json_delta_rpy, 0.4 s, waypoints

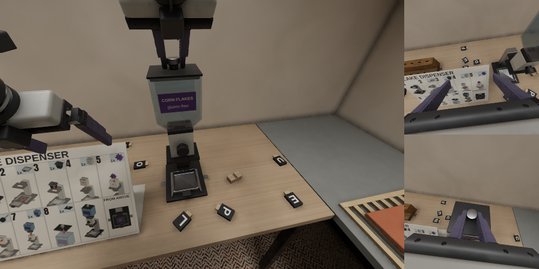R 558 -24 483, 71 1 -70, 1 -100 0, 30. L 481 220 333, 56 1 -83, 2 -100 0, 128. Base. Camera 154 -16 562, 79 -15 -59, -19 -98 0

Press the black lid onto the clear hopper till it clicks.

{"right": {"position": {"x": 0.2, "y": 0.0, "z": -22.9}, "rotation": {"roll": -0.3, "pitch": 1.8, "yaw": 0.2}, "grip": 0.00}, "left": {"position": {"x": 1.3, "y": 0.0, "z": -0.5}, "rotation": {"roll": 0.0, "pitch": 0.1, "yaw": 0.0}}, "base": {"forward": 0.1, "left": 0.0, "turn_left": 0.0}}
